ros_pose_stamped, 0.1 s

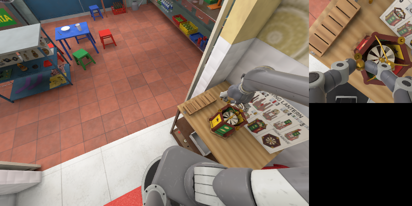R 566 -68 301, 28 -5 -96, 1 -100 6, 12, tips 0 -19 175, 30 94 176, 0 16 177, -30 94 176. Base. Camera 23 184 926, 47 22 -86, 41 -91 -1
pose: {position: {x: 0.5659, y: -0.0681, z: 0.3012}, orientation: {x: 0.990, y: 0.011, z: 0.139, w: 0.027}}
gripper: {position: 0.0123}
thumb: {thumb_x: 0.0000, thumb_y: -0.0191, thumb_z: 0.1750}
index: {index_x: 0.0303, index_y: 0.0942, index_z: 0.1764}
middle: {middle_x: 0.0000, middle_y: 0.0165, middle_z: 0.1771}
ring: {ring_x: -0.0303, ring_y: 0.0944, ring_z: 0.1763}
base: {forward: 0.0000, left: 0.0000, turn_left: 0.000}

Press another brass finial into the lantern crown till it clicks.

pose: {position: {x: 0.5627, y: -0.0672, z: 0.2539}, orientation: {x: 0.990, y: 0.011, z: 0.141, w: 0.027}}
gripper: {position: 0.0000}
thumb: {thumb_x: 0.0000, thumb_y: 0.0012, thumb_z: 0.1661}
index: {index_x: 0.0303, index_y: 0.0941, index_z: 0.1764}
middle: {middle_x: 0.0000, middle_y: -0.0132, middle_z: 0.1622}
ring: {ring_x: -0.0303, ring_y: 0.0943, ring_z: 0.1763}
